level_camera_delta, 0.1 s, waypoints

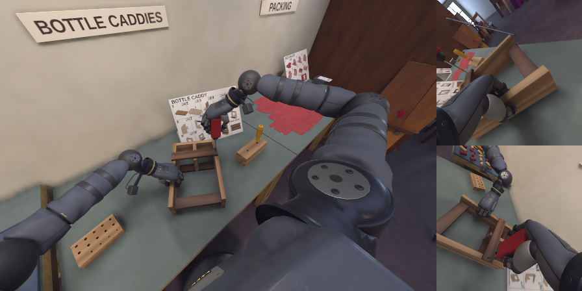R -11 393 454, -4 100 7, -100 -3 -6, 36, tips 10 22 123, 22 71 125, 4 74 125, -12 75 121, -28 88 110. L -199 594 317, -1 100 6, -99 0 -14, 13, tips 15 -32 124, 21 -60 126, 4 -60 126, -12 -60 122, -28 -60 109. Base. Head -40 47. Camera 673, 0 73 68, 100 0 0

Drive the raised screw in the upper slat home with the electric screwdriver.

R502519504498501498486t509534489i498482495m500488497r500495499l500501500 L499504501499498500487t503482494i499508497m501505498r500503499l501502499 B500500500 E503500
